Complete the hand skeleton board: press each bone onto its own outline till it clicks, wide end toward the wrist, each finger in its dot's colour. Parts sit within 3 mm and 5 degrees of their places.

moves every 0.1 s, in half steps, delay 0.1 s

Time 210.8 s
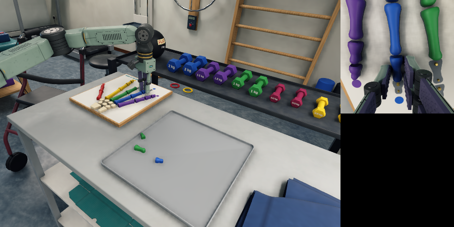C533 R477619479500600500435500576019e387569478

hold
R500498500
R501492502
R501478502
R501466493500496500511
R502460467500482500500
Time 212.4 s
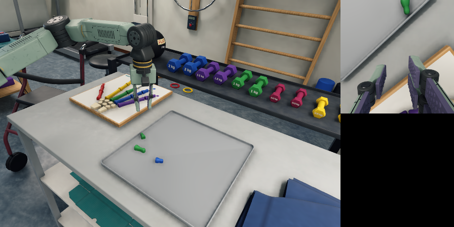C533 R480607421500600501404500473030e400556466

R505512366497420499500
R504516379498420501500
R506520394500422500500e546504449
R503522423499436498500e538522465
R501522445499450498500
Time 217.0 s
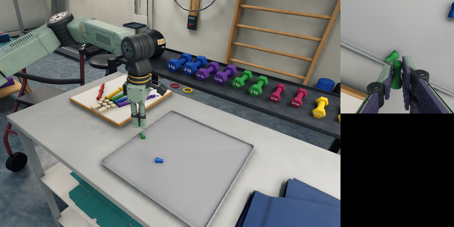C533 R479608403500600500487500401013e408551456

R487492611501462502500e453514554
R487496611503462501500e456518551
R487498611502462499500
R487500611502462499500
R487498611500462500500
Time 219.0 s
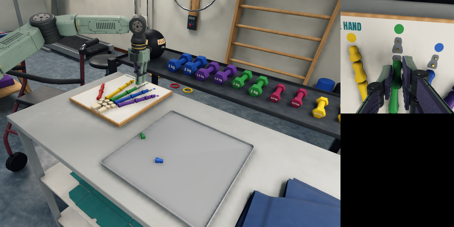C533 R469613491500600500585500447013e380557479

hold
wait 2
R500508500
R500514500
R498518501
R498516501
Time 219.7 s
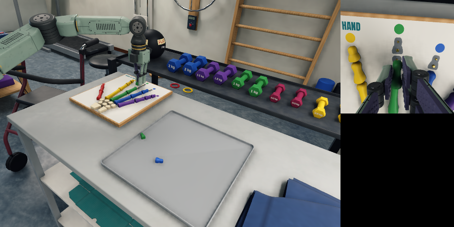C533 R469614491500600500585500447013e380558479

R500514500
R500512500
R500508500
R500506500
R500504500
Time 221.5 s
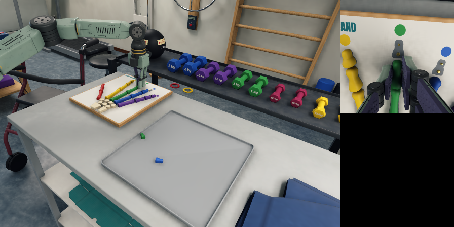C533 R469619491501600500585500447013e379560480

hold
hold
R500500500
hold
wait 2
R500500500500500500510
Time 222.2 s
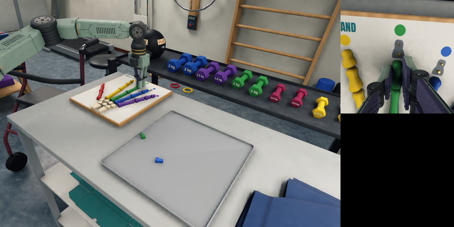C533 R469619491500600500585500447013e379560480

R500500500500500500506
hold
hold
hold
R500494500
R499486498
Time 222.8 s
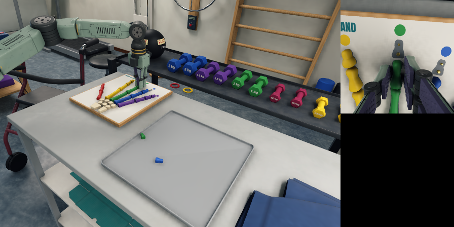C533 R469619491500600500585500447019e379560480

R499472498
R501466491500496500511
R504464472500490500500
R508470445501482502500
R511474416501472502500
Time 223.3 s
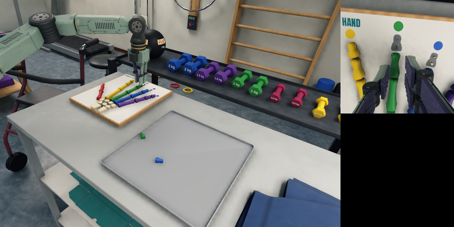C533 R469612489500600500586499450024e379556479

R513480400500464500500
R513486391500462500500
R513490391500462500500e522488485
R513494389498460501500e528506489
R513498391498460501500e531504485
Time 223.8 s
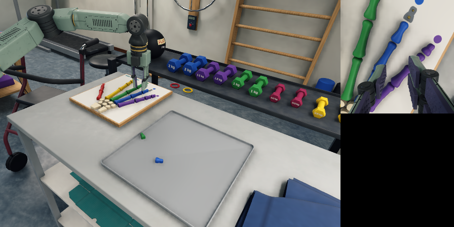C533 R472607464500600501597500477030e383550475

R512500393498462501500e534492477
R513502389500462500500e541506479
R513504389499460498500e545510477
R513508391497460499500e547504472
R513510391498462501500
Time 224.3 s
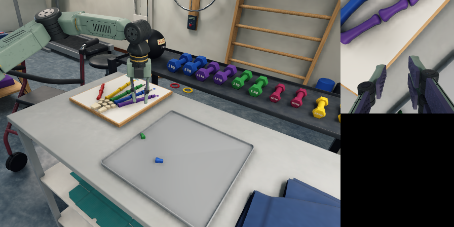C533 R476607435500600501599500512030e392551470

R513512395500462500500
R512518404500460500500
R508518421498464501500
R507522443497470499500
R504520464499476498500
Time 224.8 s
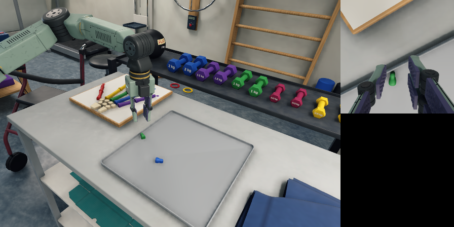C533 R479611410500600501589500545030e404549460

R503516481500484500500
R501508491
hold
hold
hold
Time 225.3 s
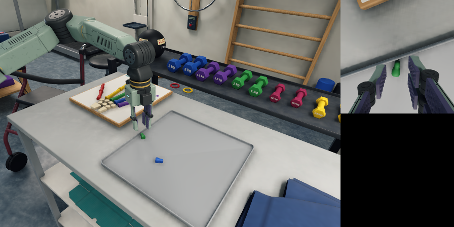C533 R480614404500600500583500556030e407549457

R505508496499500498470
R510516492
R511518491
R511516491
R508516494
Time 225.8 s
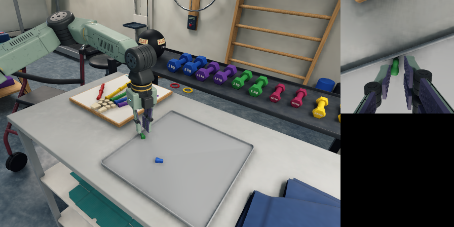C533 R481617403500600500583500556014e408550457

R505516496
R501514497
R499512498
hold
hold
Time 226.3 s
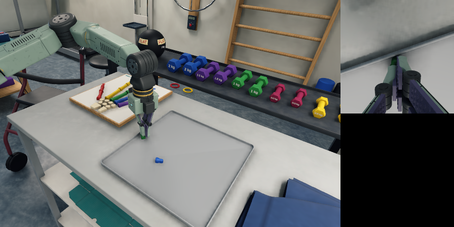C533 R482620402501600500583499556000e410552456

R503504497
R505504491
R510504487
R509504485
R509504485
R509504485
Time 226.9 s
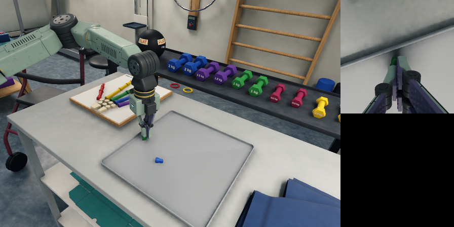C533 R484620400500600500583500556000e411552454

R509504485
R508504488
R506504493
R503502497
R501496497
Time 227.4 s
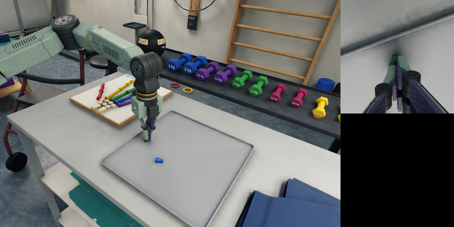C533 R486620397500600500583500556000e414553451

R500488500500500500530
R492478508
R485474515
R482478518
R486484514
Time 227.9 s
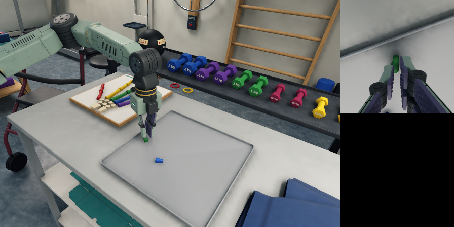C533 R484617398500600500583500556012e412551452

R492490508
hold
R499498503
hold
R500500500
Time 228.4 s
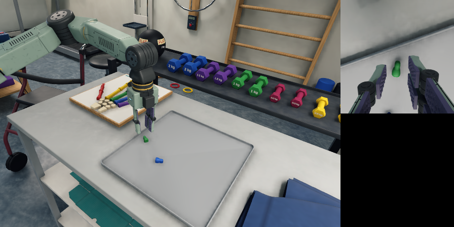C533 R482614400500600500583500556030e410549454

hold
R500504500
R500516500
R500530500
R502536499
R500532500
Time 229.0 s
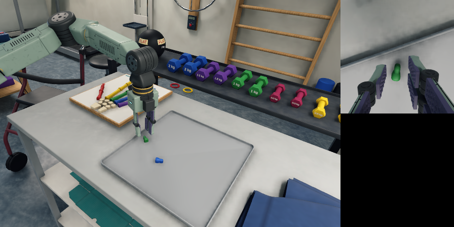C533 R482618400500600500583500556030e410551455

R500522500
R500512500
R500506500
hold
hold
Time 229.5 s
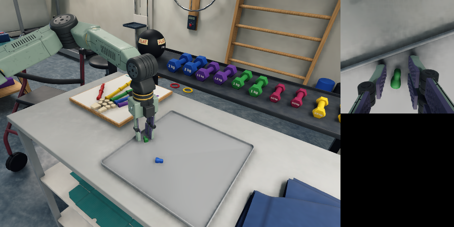C533 R482623400500600500583500556030e411553455

R500500500500500500470
hold
hold
hold
hold
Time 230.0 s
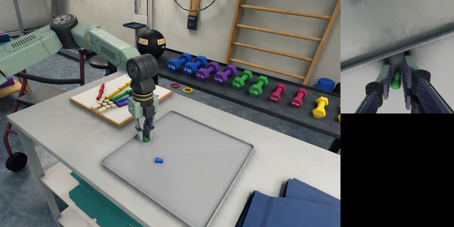C533 R482623400500600500583500556011e411553455

hold
hold
hold
R500498500
R500488500
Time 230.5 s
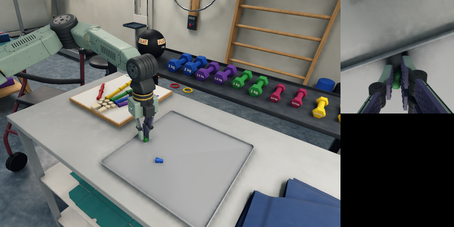C533 R482623400500600500583500556010e411553455

R500476500
R500464500e497492499
R500458500
R500464500
R500476500
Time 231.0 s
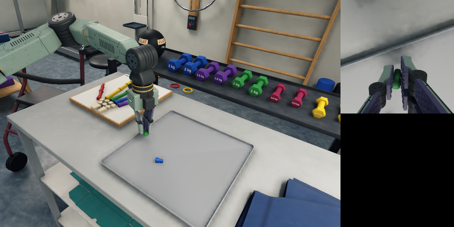C533 R482615400500600500583500556009e410551455

R500488500
hold
hold
hold
R500492515500506500500
R498482533500514500500
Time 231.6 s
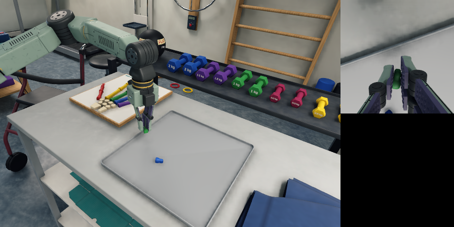C533 R482613400500600500583500555009e410549454

R496480558500522500500
R493484578500528500500
R494488600500530500500
R492488607500530500500
R492492616501532502500
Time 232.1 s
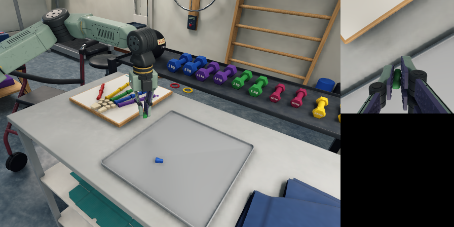C533 R481608419501600500593499536009e403549462

R490494619501532502500
R492496616500530500500
R492498618502530499500
R492500618502532499500
R492502616500532500500
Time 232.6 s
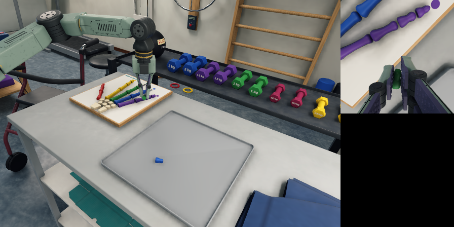C533 R479607450500600500600500508009e392553471

R492504616500530500500
R490506619503530501500
R493508613502532499500
R493508613502532499500
R493512603502530499500
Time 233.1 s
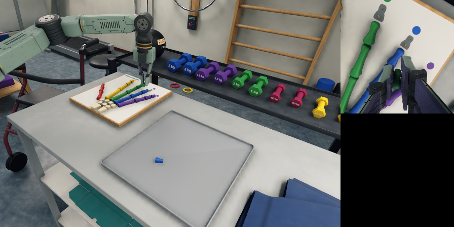C533 R476608480500600499598500480009e387557475

R494514589502530499500
R496516569502526499500
R498516548502520499500
R501514528502514499500
R501510513502508499500
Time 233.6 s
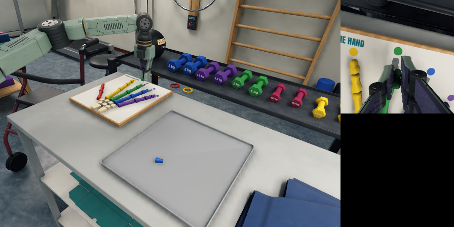C533 R475612499500600499591500459009e388561476

hold
hold
hold
R500508500
R500516500500502500500
R500522500
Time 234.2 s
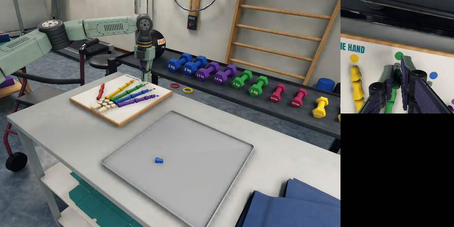C533 R475613500500600500590500457009e388562476

R500520500
R498514501
R498510501
R500508500
R500506500
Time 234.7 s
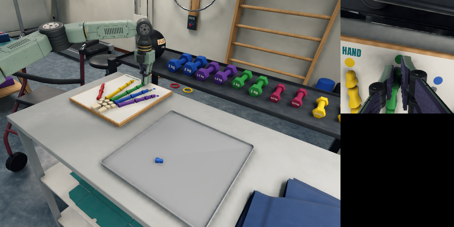C533 R475618500500600500590500456009e387564477

R500504500
R500504500
hold
hold
R500510500
R500518500
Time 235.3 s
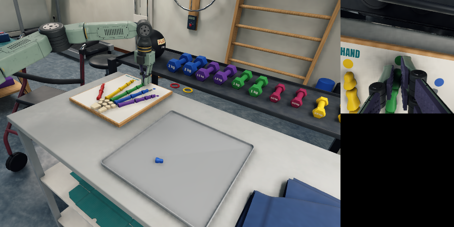C533 R475619500500600500590500456009e387565477

R500526500
R500530500
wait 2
R500518500
R500508500
R500506500
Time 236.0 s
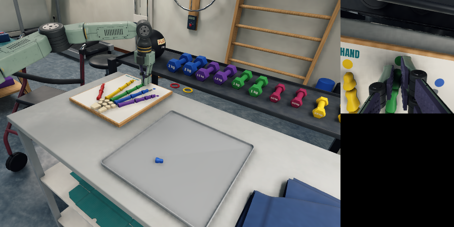C533 R475619500501600500590500456009e387565477

hold
hold
R500500500
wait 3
R500500500500500500510
R500500500500500500506
hold
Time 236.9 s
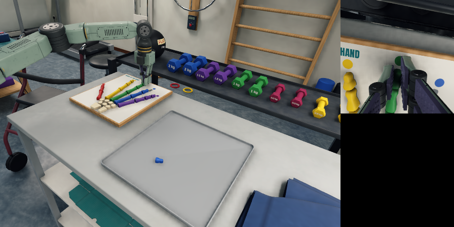C533 R475619499500600500590500456010e387565477

hold
hold
R500494500
R500486500
R500472500
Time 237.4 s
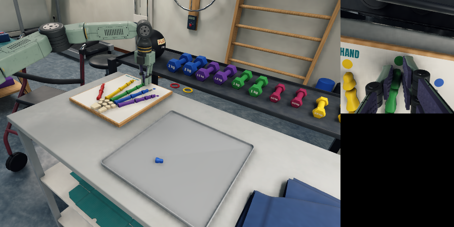C533 R475619500500600500590500456015e387565477

R501466491498502501514
R507464469500506500500
R512470441500514500500
R517476411500522500500
R519480393500526500500
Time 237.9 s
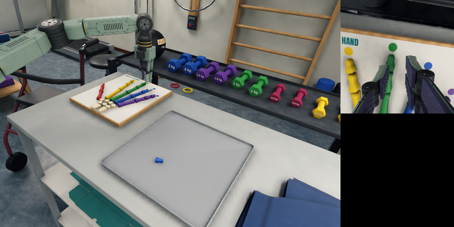C533 R476611493500600500588500452027e388561476

R523486387500528500500
R523490387498528501500
R523494387498528501500
R523494382498528501500
R523496382500528500500
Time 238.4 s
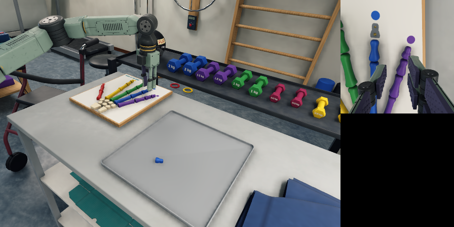C533 R481607465500600500573500432030e392557473

R520498386500528500500
R521500383498528501500
R521500383498528501500
R522500385500528500500
R521500388500528500500
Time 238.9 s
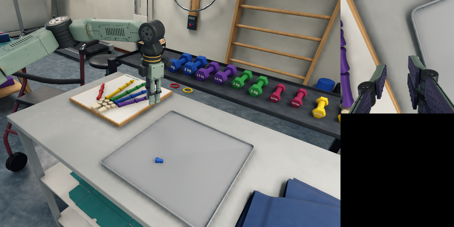C533 R487607435500600500554500416030e403556464

R522502385498528501500
R522504385498526501500
R522506385499528498500
R522508385499528498500
R522512385499528498500
